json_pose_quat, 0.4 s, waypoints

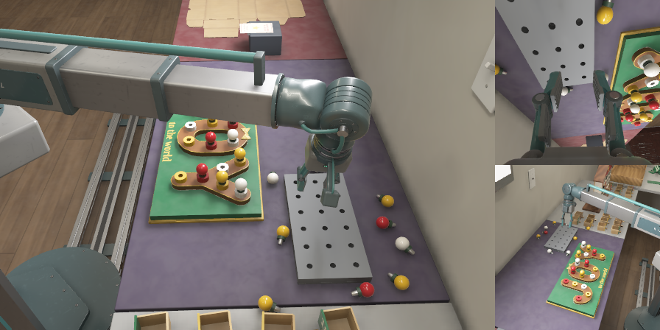R 434 -629 890, 16 23 -96, -64 76 7, 39. Base. Camera -62 -899 1457, 54 49 -69, 67 -74 0
{"arm": {"position": [0.434, -0.629, 0.890], "rotation": [0.114, -0.334, 0.932, 0.080], "gripper": 0.039}, "base": [0.000, 0.000, 0.000]}

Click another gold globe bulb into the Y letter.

{"arm": {"position": [0.421, -0.804, 0.853], "rotation": [0.314, -0.374, 0.859, 0.156]}}
